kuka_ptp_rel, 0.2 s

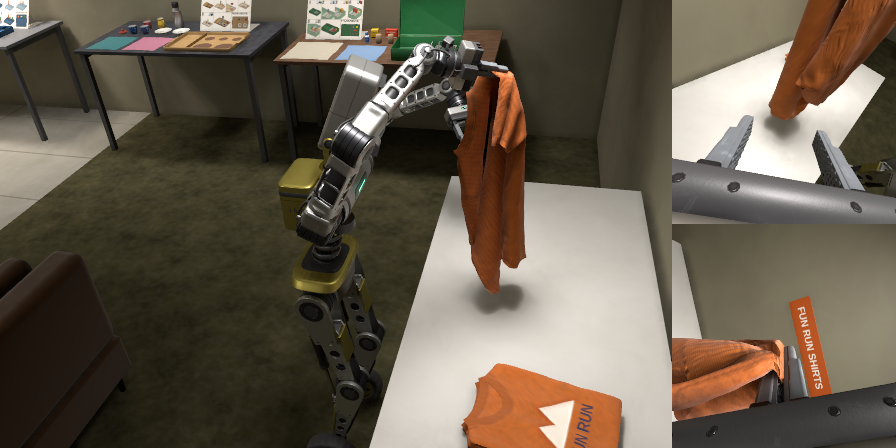R joints 155 8 -102 68 99 -56 -33, 483 63 1565, 89 37 -27, 29 -1 96, 3. L joints 128 99 -103 106 131 -73 -43, 394 358 1223, 49 -69 -54, -82 -58 0, 68. Torso joints 478. Base. Camera 573 -1414 2133, -30 77 -57, 95 31 -9

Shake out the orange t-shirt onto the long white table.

R: PTP_REL {A1 0.84, A2 -1.69, A3 -2.93, A4 -0.81, A5 -2.48, A6 -2.79, A7 4.60}
R: GRIP(0.0)
L: PTP_REL {A1 -1.55, A2 -1.71, A3 1.89, A4 7.43, A5 -6.29, A6 2.53, A7 10.37}
